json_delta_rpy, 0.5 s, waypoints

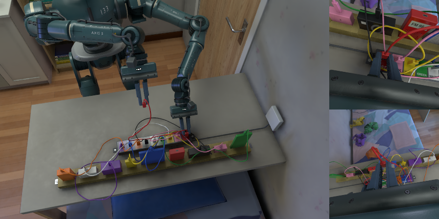R 624 73 366, 69 -12 -71, -17 -99 0, 10. L 639 243 58, 70 -12 -70, -17 -99 0, 14. Base. Camera 1084 -26 1052, -50 19 -85, 35 94 0

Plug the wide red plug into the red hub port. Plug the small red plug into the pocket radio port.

{"right": {"position": {"x": -0.2, "y": 0.2, "z": 0.9}, "grip": 0.00}, "left": {"position": {"x": -1.6, "y": -3.4, "z": 12.3}, "rotation": {"roll": -0.2, "pitch": 0.4, "yaw": -0.5}, "grip": 0.00}, "base": {"forward": -0.2, "left": 0.1, "turn_left": 0.0}}
